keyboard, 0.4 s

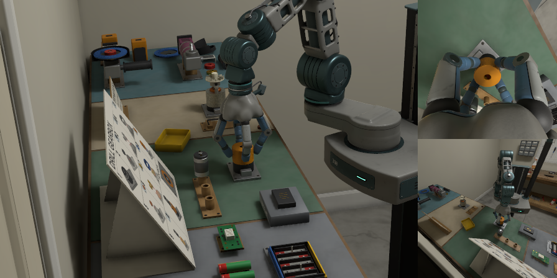R 42 772 1622, 0 100 0, 15 0 -99, 50, tips 0 -34 157, 34 0 157, 0 35 157, -35 0 157. Base. Camera 838, -2 41 91, 100 6 0

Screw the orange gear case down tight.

> a1 e46 x15
